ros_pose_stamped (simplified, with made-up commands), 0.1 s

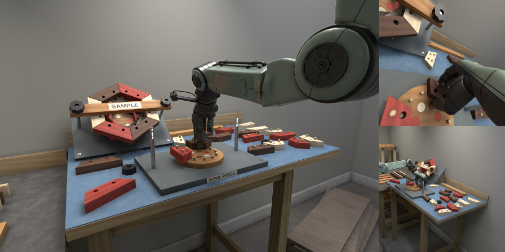R 576 338 59, 0 0 -100, 99 12 0, 37, tips 19 26 148, 31 82 150, 8 83 150, -13 51 68. Base. Camera -154 251 281, 96 16 -22, 17 -99 -1
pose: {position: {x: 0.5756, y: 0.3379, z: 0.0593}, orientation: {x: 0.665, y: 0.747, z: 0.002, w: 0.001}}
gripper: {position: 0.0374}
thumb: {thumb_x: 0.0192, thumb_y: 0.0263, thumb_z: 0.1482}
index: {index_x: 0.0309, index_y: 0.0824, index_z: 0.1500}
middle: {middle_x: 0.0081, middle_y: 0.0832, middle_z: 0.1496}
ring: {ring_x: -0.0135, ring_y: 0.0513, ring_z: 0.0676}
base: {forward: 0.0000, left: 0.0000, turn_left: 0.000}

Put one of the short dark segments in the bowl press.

pose: {position: {x: 0.5739, y: 0.3371, z: 0.0565}, orientation: {x: 0.665, y: 0.747, z: -0.001, w: 0.000}}
gripper: {position: 0.0378}
thumb: {thumb_x: 0.0193, thumb_y: 0.0260, thumb_z: 0.1481}
index: {index_x: 0.0311, index_y: 0.0828, index_z: 0.1500}
middle: {middle_x: 0.0092, middle_y: 0.0838, middle_z: 0.1496}
ring: {ring_x: -0.0134, ring_y: 0.0505, ring_z: 0.0681}
